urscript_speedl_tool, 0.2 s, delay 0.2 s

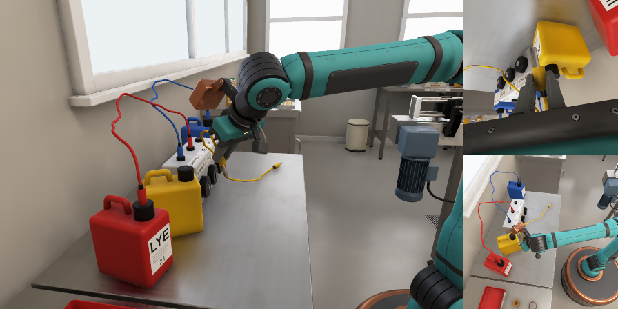R -29 249 691, -39 81 44, -75 0 -66, 16. Camera 497, -1 34 94, 100 2 0

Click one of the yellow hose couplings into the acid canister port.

speedl(in_tool([-0.093, -0.006, 0.061, -0.33, -0.53, -0.30]), a=5)
rq_move(255)
